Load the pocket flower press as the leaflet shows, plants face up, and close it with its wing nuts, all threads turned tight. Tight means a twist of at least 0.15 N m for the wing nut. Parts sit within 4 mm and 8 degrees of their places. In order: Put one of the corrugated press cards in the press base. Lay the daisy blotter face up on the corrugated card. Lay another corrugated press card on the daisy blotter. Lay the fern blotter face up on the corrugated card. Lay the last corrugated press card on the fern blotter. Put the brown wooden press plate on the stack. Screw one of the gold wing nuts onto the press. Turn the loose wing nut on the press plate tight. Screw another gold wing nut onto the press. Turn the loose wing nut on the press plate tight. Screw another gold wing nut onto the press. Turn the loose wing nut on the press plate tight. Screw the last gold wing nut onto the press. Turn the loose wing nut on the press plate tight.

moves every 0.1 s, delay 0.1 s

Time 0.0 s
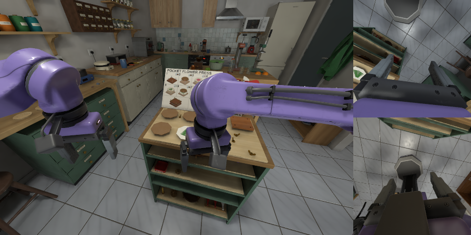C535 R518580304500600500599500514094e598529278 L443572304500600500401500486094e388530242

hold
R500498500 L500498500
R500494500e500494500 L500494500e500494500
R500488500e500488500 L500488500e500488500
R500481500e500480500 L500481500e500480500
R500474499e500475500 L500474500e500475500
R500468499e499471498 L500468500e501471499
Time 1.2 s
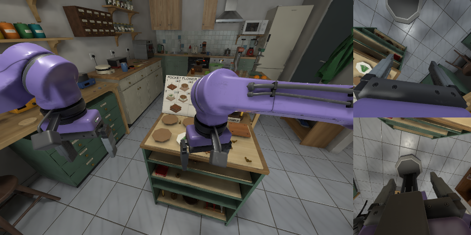C535 R518579304500600500599500514094e597529278 L443570304500600500401500486094e388530242

R500473500e500473500 L500473500e500473500
R500474500e500473500 L500474500e500473500
R500473500e500473500 L500473500e500473500
R500473500e500473500 L500473500e500473500
R500472500e500473500 L500472500e500473500
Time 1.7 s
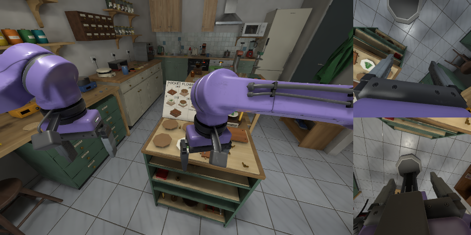C535 R518579304500600500599500514094e597528278 L443570304500600500401500486094e388529242

R500473500e500473500 L500473500e500473500
R500474500e500473500 L500474500e500473500
R500473500e500473500 L500474500e500473500
R500473500e500473500 L500473500e500473500
R500473500e500473500 L500473500e500473500
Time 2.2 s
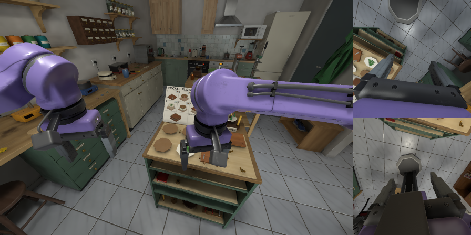C535 R518579304500600500599500514094e597528278 L443570304500600500401500486094e388529242

R500476500e501474501 L500475500e499474501
R500480500e501476503 L500480500e498476501
R500487500e501483502 L500487500e498483501
L500494500
hold
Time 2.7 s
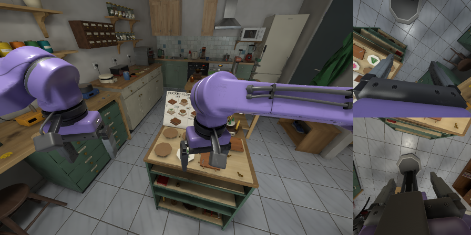C535 R518580304500600500599500514094e598529278 L443571304500600500401500486094e388530242

hold
hold
B500500498
B500500491
B501500479
R501500500 B502500467
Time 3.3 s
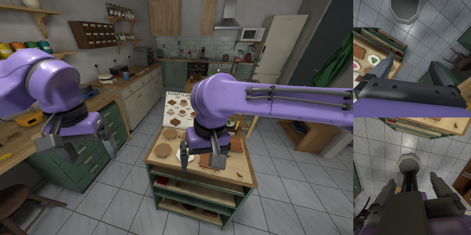C535 R518580304500600500599500514094e599529278 L443572304500600500401500486094e388530244

L502500501 B502500457
R503500501 B502500449
L502499500 B503500440
B504500433
L501499500 B504500427
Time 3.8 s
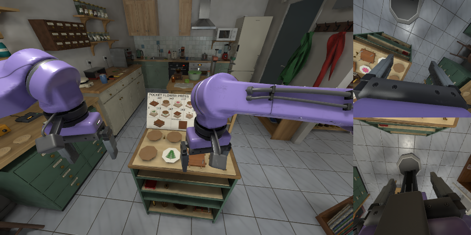C535 R518580304500600500599500514094e600529276 L443572304500600500401500486094e389530246

B503500422
B504500418
R501500499 B504500416
B504500417
L501500500 B504500418
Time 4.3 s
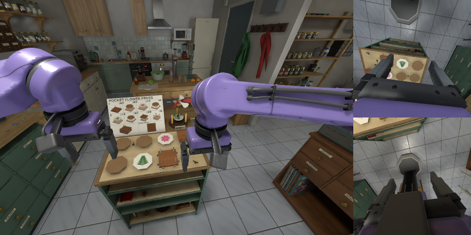C535 R518580304500600500599500514094e600529275 L443572304500600500401500486094e389530246

B504500420
B504500424
B503500430
B503500437
L499500499 B503500445
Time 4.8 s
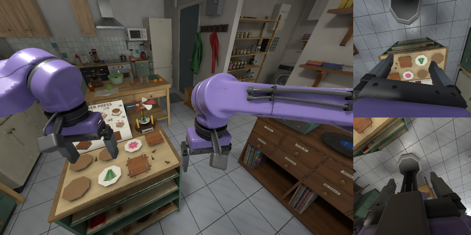C535 R518581304500600500599500514094e599529276 L443572304500600500401500486094e389530245

R499499499 B503500455
L498500499 B502500465
B501500475
B500500486
R498500499
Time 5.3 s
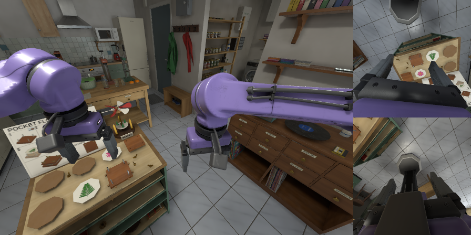C535 R518580304500600500599500514094e598529278 L443572304500600500401500486094e388530243

hold
hold
L499500500
hold
hold
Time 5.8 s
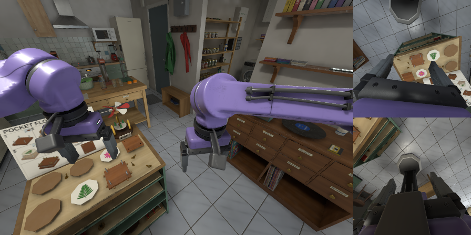C535 R518581304500600500599500514094e598529278 L443572304500600500401500486094e388530242

hold
hold
hold
L494505499504496505500e497503499
L487511499508491511495e493506498
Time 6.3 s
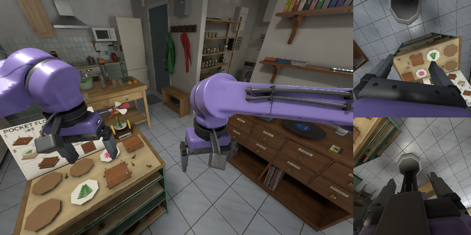C535 R518581304500600500599500514094e598529278 L443572304499600501401499485094e388531242

L478519497514484520500e490510498
L470526495519478525491e488513499
L464532495524474526500e488513496
L460534498527472524497e487514495
L457530505529471520500e489512496
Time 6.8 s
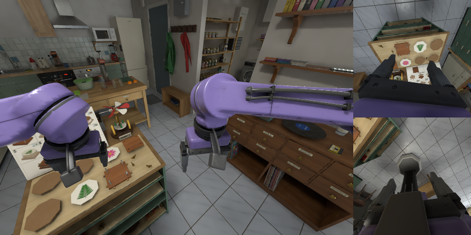C535 R518581304500600500599500514094e598529278 L431583303465592521414478454082e383535241

L455524512530470517497e493509498
L452518518530471516500
L450514521529472516500
L449510521528474517500
L450506520527477518496
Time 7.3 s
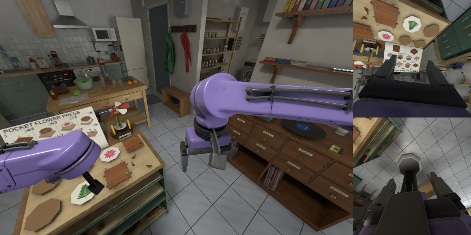C535 R518580304500600500599500514094e598529278 L412590309435568533445488417079e382537241

L453501517525481519500
L458496514524485519500
L462493511521489519500
L466492509518492518497
L472492506515494514500
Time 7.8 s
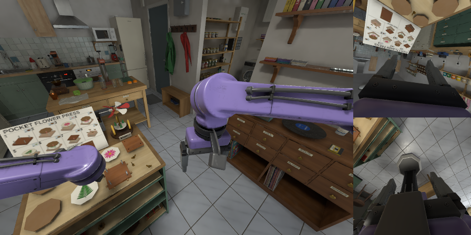C535 R518580304500600500599500514094e598529278 L395590315414537535465506407072e386533244

L477493504513496509500
L482493503512497506500e498501498
L484494502511498505500e497502498
L485494502511499506500
L485494502510499506497
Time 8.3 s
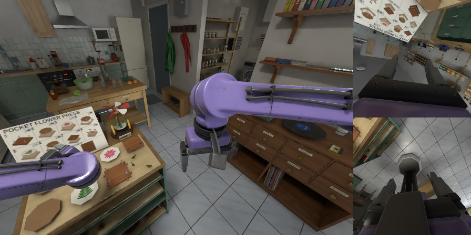C535 R518580304500600500599500514094e598529278 L387587316410523536468517407072e387532244

L486493502509500507500
L486493502508499508500
L485493501507500508500
L483493500508500508500
L478493499511501507500
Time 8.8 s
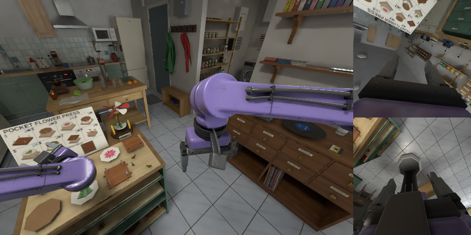C535 R518581304500600500599500514094e598529278 L380585317408508537466526410069e388531244

L474492498514501506496
L470492497517502506500
L468492495519503507493
L461496490522504506500e487509483
L455501484525506504497e482515476
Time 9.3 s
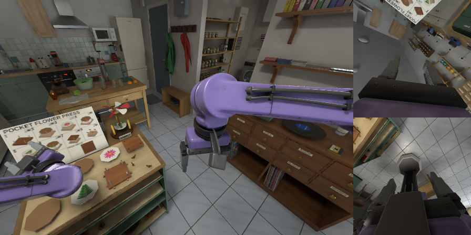C535 R518580304500600500599500514094e598529278 L368582316409490540460543419062e386532239

L451512477528507499500e480517471
L451524472529509494497e489508479
L458536470527510489500e496503488
L467546471523511485497e500500500
L480556475518512482500e501502512
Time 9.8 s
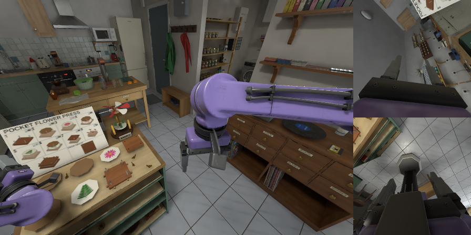C535 R518580304500600500599500514094e598529278 L350591306413481545457572446053e381535232

L491564479514514481500e500506525
L500569481511515480500e501510535
L507570482510515478495e499515538
L513569480508515476500e494522528
L519567479507515475500e486528513
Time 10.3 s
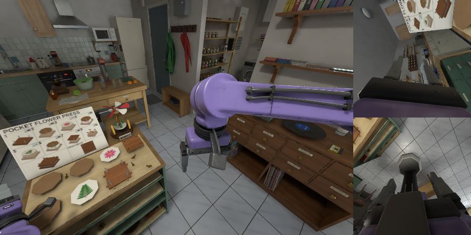C535 R518580304500600500599500514094e598529278 L349615298419494559469589466048e381538241

L523565476507515473500
L527562474508514472496
L529559473507513472500
L530555475506511473500
L527546480503507479500
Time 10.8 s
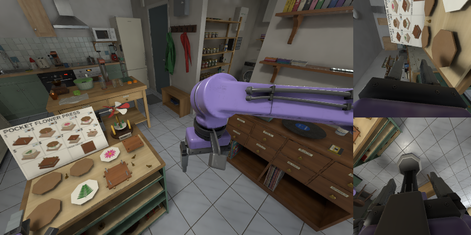C535 R518580304500600500599500514094e598529278 L359641289434514574498598480044e374551244

L522536486501504486500
L515524491499502492500
L509515495
L505508498
hold
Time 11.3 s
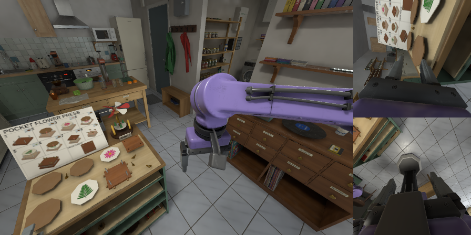C535 R518581304500600500599500514094e598529278 L366654283441524577514597481044e369562239

L501501500
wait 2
L496506506
L493512512
L490515516
L489513515
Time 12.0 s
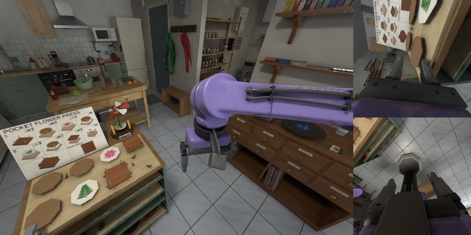C535 R518581304500600500599500514094e598529278 L365656286441524577514597480044e368565237

L489508516e497507492
L489504515e499503496
L491501513
L494500508
L496500505
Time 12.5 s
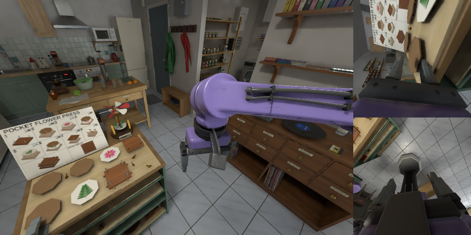C535 R518580304500600500599500514094e598529278 L361659292441524577514597480044e367567236

hold
hold
L500500500500500500460
L500500500500500500460
L500500500500500500461
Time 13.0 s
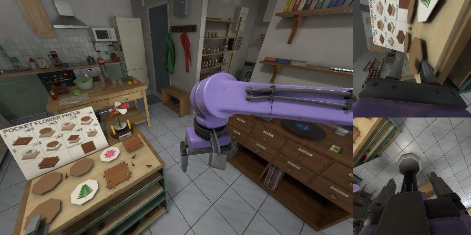C535 R518580304500600500599500514094e598529278 L360659292441524577514597480039e368566236

hold
hold
hold
L509494506
L520486514
L535476526501500500500
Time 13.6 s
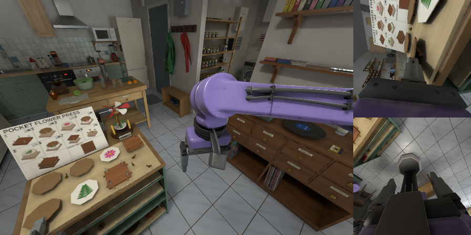C535 R518580304500600500599500514094e598529278 L361658293441524577514597480003e368566236

L546470534502500501500
L550471536
L549475535502501501500e493533481
L545478533502501502500e495532496
L545481534502501502500e504517532
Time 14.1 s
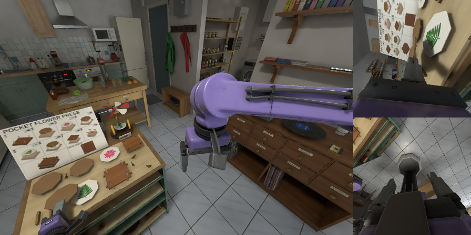C535 R518580304500600500599500514094e598529278 L381647307441522578513598482003e366573233

L549484537502501502500
L558491542502501501500
L565496546
L568502547502500500500
L568507546502500501500
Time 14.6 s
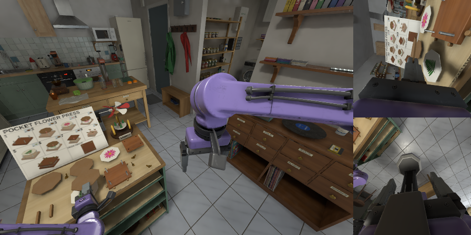C535 R518580304500600500599500514094e598529278 L403643324441518578510598485003e378574264

L560511540
L549512532
L534510522501501500500
L522507514e517511514
L511504508e508507505
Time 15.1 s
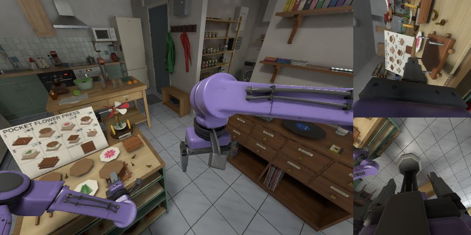C535 R518580304500600500599500514094e597529278 L421647337440516579509599487003e395579283

L505502504e503505502
hold
hold
hold
hold
hold
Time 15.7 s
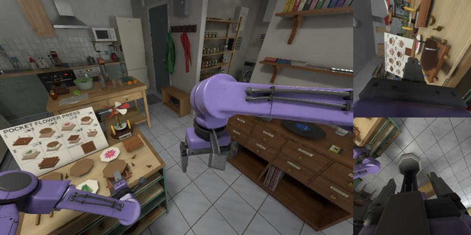C535 R518581304500600500599500514094e598529278 L423648338441516579509599487003e396581284

L499502501
L498506502
L498514502
L499521501
L500525500
L500525500500500500500
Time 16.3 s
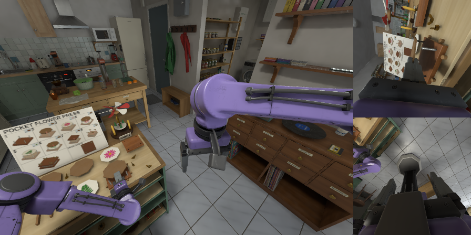C535 R518581304500600500599500514094e598529278 L422651339441516579509599487003e396583284

L500520500
L500513500
hold
hold
hold
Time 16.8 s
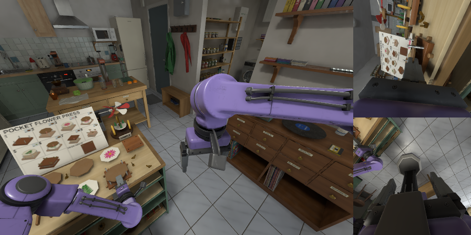C535 R518581304500600500599500514094e598529278 L422659339441516579509599487003e399589285

hold
L500500500500500500511
hold
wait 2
L502500497
L505499493
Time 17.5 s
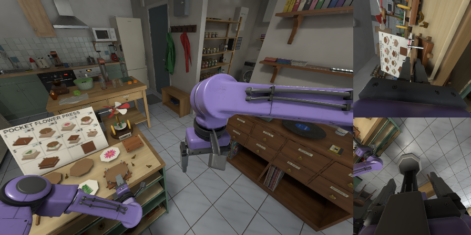C535 R518581304500600500599500514094e598529278 L422659339441516579509599487014e399589285

L509497489
L511495485
L508492490499500499500
L500488500498500498500
L488482516495499496507e470492481
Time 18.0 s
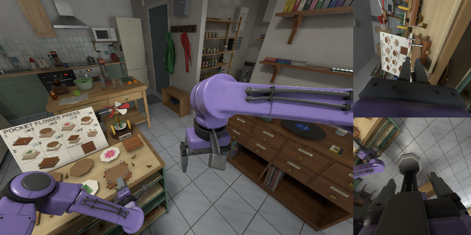C535 R518581304500600500599500514094e597529278 L425657335441517579510599486014e400586286

L476476531493499495500
L466473543490500493521
L461473550489500491500
L459481553488501490518
L460493554488501490500
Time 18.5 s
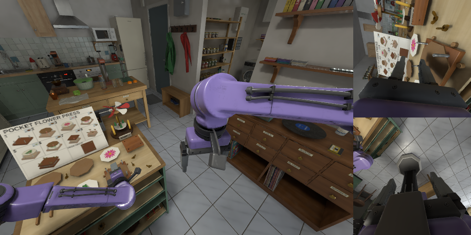C535 R518581304500600500599500514094e598529278 L415648349442530576518595475051e388583277

L464505549489501491517
L471512539491501493500
L479513527494500495509
L487511516496500497500
L493508509498500498500
